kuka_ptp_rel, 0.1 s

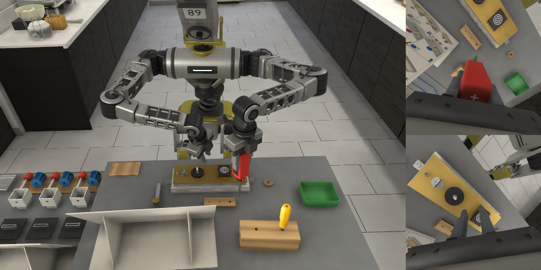R joints 87 17 -100 103 102 -73 20, 322 22 141, -27 15 -95, -84 44 31, 25. L joints 103 35 -96 89 -79 92 -87, 486 156 268, -1 -1 -100, -63 77 0, 42. Torso joints 453. Base. Camera 1195 113 948, -78 -9 -62, -9 100 -3

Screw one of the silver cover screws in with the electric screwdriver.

R: PTP_REL {A1 -1.15, A2 4.08, A3 1.59, A4 2.20, A5 1.38, A6 3.09, A7 5.09}
R: GRIP(0.0)
L: PTP_REL {A1 0.46, A2 0.84, A3 0.22, A4 5.32, A5 0.74, A6 -1.01, A7 11.60}
L: GRIP(1.2)
